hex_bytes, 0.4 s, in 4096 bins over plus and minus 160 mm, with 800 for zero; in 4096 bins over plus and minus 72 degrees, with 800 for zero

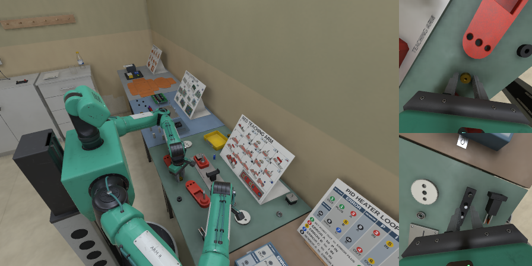R 56 851 521, 0 100 0, -58 0 -82, 23. L -148 898 831, 0 100 0, -59 0 -81, 35. Base. Camera 1713, -3 58 81, 100 4 0

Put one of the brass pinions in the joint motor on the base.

800800800800800800CB28037F97D17FF7FC7F1FFD800800800
